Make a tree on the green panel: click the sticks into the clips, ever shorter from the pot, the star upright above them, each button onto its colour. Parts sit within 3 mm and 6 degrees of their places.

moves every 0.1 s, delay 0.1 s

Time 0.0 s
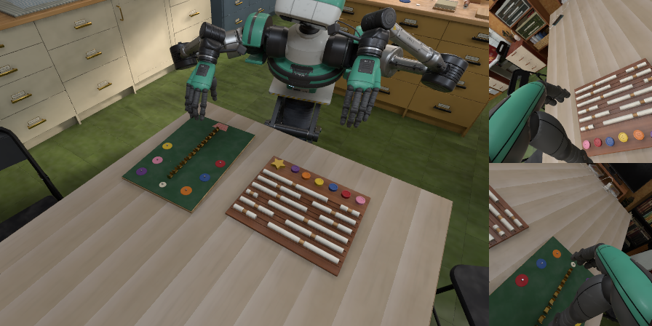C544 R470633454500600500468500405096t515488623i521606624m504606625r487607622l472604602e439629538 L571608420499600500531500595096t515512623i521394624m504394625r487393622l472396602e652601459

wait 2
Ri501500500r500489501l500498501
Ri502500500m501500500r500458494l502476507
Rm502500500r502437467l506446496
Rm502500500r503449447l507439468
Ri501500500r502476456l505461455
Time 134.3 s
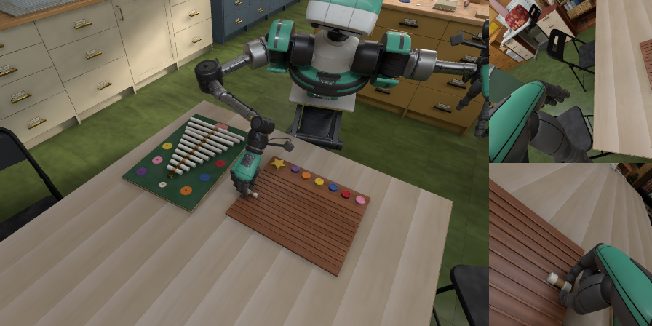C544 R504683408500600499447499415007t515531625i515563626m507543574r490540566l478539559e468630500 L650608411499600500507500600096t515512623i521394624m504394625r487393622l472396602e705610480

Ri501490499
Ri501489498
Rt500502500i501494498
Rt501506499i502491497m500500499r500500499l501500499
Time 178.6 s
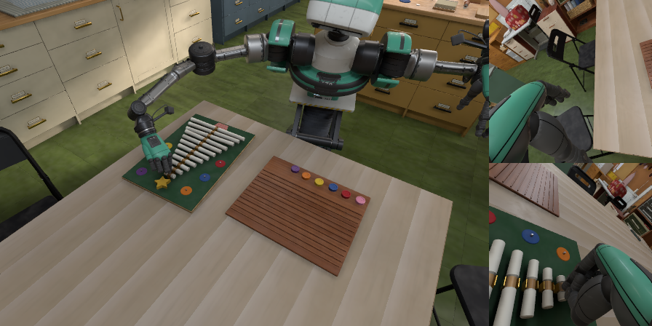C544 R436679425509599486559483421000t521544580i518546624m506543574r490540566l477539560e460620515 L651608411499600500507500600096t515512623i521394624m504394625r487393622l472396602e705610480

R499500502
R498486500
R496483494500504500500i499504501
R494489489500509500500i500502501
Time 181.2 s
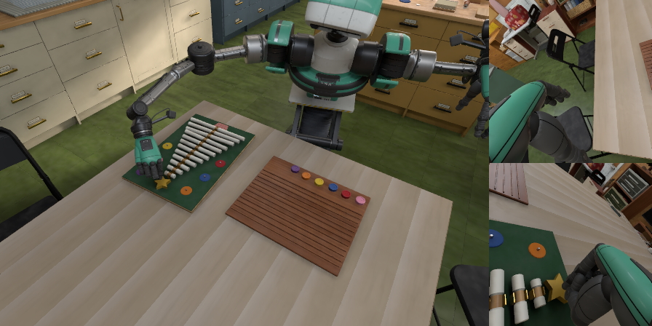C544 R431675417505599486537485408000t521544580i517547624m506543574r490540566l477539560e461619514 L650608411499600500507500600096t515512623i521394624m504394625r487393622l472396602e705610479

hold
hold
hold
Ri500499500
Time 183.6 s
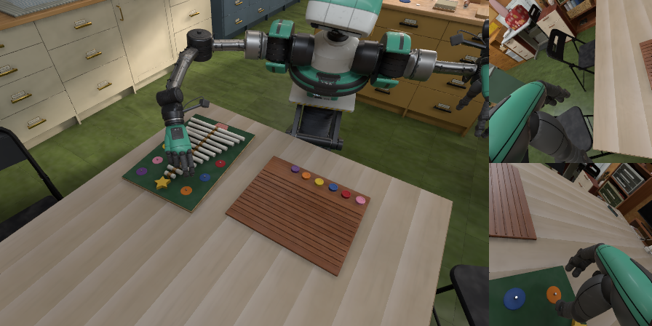C544 R459664415503599488527488404045t515518625i523578625m506577625r490540566l478539560e458612525 L650608411499600500506500600096t515512623i521394624m504394625r487393622l472396602e705610480

R555498497502505499500i500499500m500498500
R555497497501505500500t500499500
R555499498502505500500t500501500i500499500m500499500
R555500498502505499500t500507499i500496499m500496499r500500498l501500499
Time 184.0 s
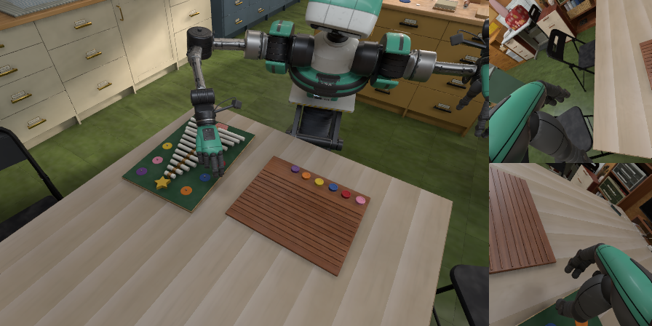C544 R482663414502599490520490403043t515518625i523576625m506575625r490540566l478539560e458609524 L650608411499600500507500600096t515512623i521394624m504394625r487393622l472396602e705610479

R555501497502505499500t500502500i500499500m501500500r500500499l501500500
R555502497502504500500i500499500m501500500e508489474
R555501497501504500500r500500501e511488470
R555501498501505500500e513490468
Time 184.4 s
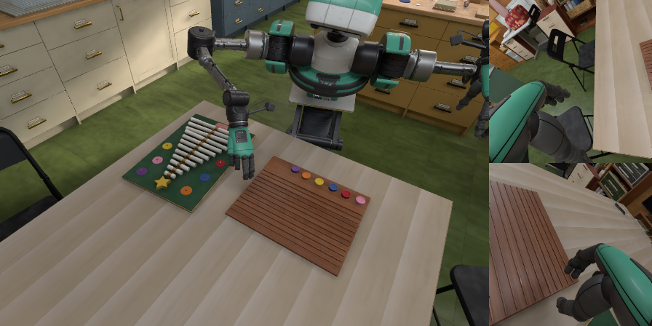C544 R505663412501600493514493401038t515520625i523574625m507574625r490540565l479539559e461606516 L650608411499600500507500600096t515512623i521394624m504394625r487393622l472396602e705610479

R555503498502505500500e516491465
R555503497502505500500e519492463
R554503497502505500500e523492462
R554504498501505500500e526494462
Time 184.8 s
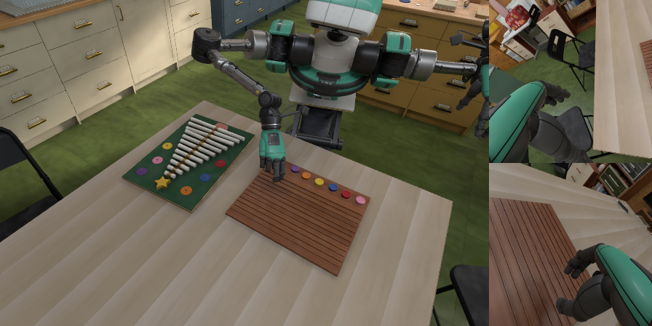C544 R529664411501600495506495400039t515520625i523573625m507574625r490540566l479539560e467602501 L650608411499600500507500600096t515512623i521394624m504394625r487393622l472396602e705610480

R554504497501505500500e530494462
R554506497502505500500e534497462
R555504497502504500500e538497464
R555505498501504500500e541500466
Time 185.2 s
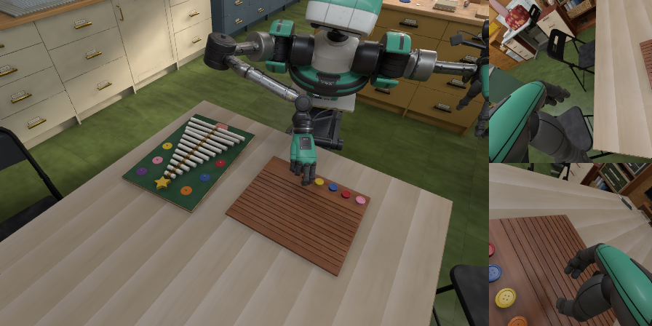C544 R552666409500600497499497400039t515520625i523573625m507574625r490540566l479539560e480599485 L650608411499600500507500600096t515512623i521394624m504394625r487393622l472396602e705610480

R554507498501505500500e543502469
R552509497501505500500e544504473
R548508497501504500500e543504478
R539509498501504500500
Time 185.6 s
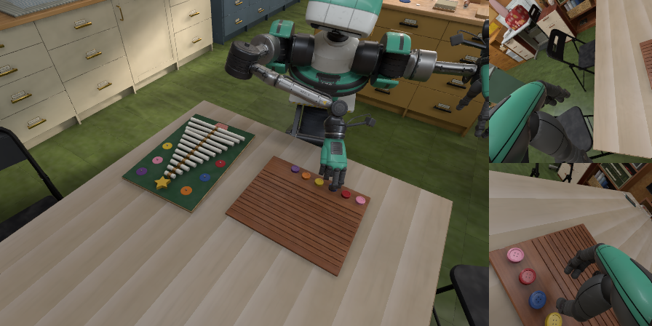C544 R574669408500600499492499400039t515520625i523573625m507574625r490540566l479539560e499600471 L650608411499600500507500600096t515512623i521394624m504394625r487393622l472396602e705610480

R529510499501504500500
R518509499500503500500
R509507500500502499500
R503503500
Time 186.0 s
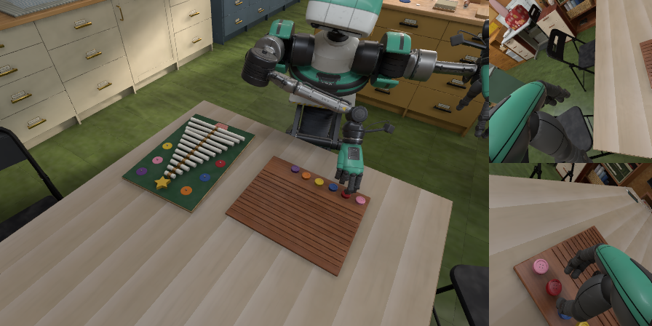C544 R585673408500600500487500401039t515520625i523573625m507574625r490540566l479539560e512603466 L650608411499600500507500600096t515512623i521394624m504394625r487393622l472396602e705610480

hold
hold
R500508498
R500517496500500501500
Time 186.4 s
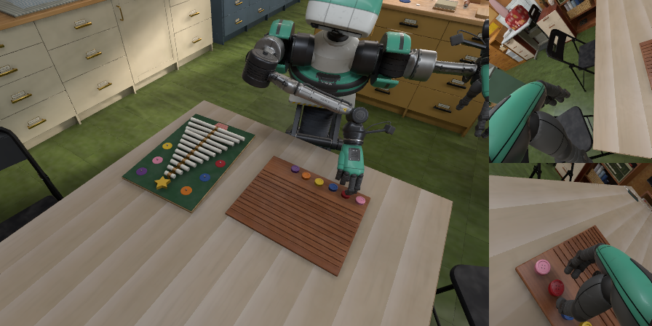C544 R586674408500600500487500401039t515520625i523573625m507574625r490540566l479539560e513604465 L650608411499600500507500600096t515512623i521394624m504394625r487393622l472396602e705610480

R500520497
R500516499
R499513500e502504499
R499509500
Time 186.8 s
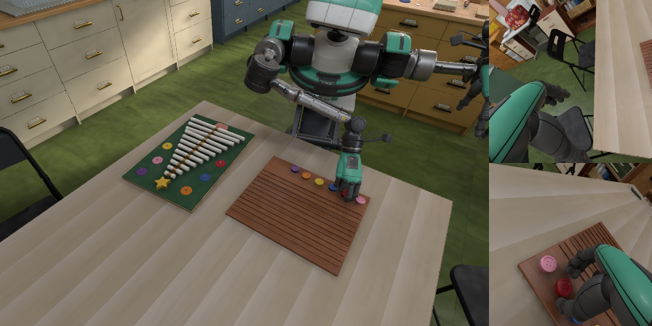C544 R586682407499600500487500401039t515520625i523573625m507574625r490540566l479539560e514608464 L650608411499600500507500600096t515512623i521394624m504394625r487393622l472396602e705610480

R500505500
hold
Ri501501500
hold
Rt501504499i501498500m500498500
R500500501t501506500i500496500m500496500
R500498501
